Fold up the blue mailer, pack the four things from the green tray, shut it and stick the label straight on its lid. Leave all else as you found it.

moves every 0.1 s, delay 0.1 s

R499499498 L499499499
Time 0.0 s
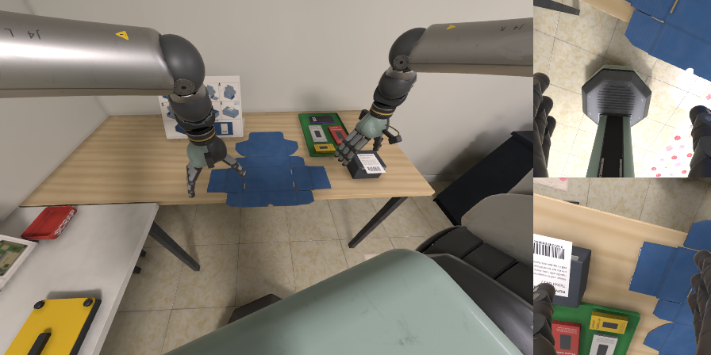C550 R584603370500600500406500465126t500425645i523574647m500574647r477574647e617512305 L469598333501600500593499536126t500576645i523426647m500426647r477426647e416506282 E479549

R500496498 L499497499
R500490499e498491502 L499491498e501493501
R499483499e498483502 L500483498e501484501
R499477498e498479502 L500477498e502479501
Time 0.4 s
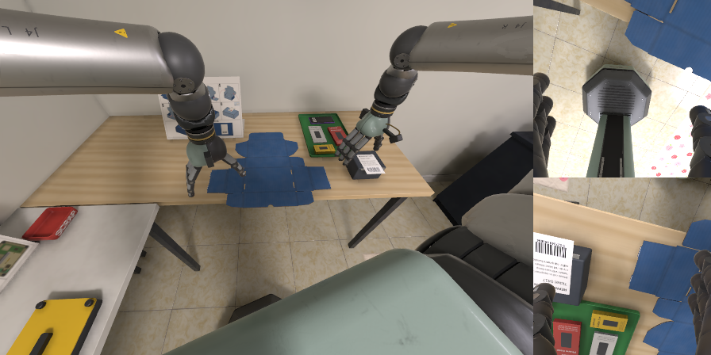C550 R584602370500600500406500465126t500425645i523574647m500574647r477574647e617512305 L469598333501600500593499536126t500576645i523426647m500426647r477426647e416507282 E479549

R500474498e498478501 L499474498e502478500
R500474498e498477501 L499475499e502479500
R499478498e498479502 L499479499e501481501
R499480499e498480503 L500480499e501481502
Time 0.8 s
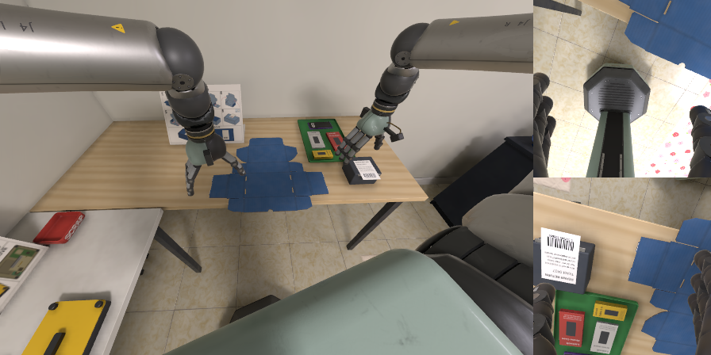C550 R584601369500600500406500465126t500425645i523574647m500574647r477574647e617511305 L469596333501600500593499536126t500576645i523426647m500426647r477426647e416505281 E479549

R499480499e498479503 L500480498e501480502
R499478499e498478502 L499478498e501479501
R500481498e499480502 L499481498e501481502
R500487498e499485503 L499487499e501486503
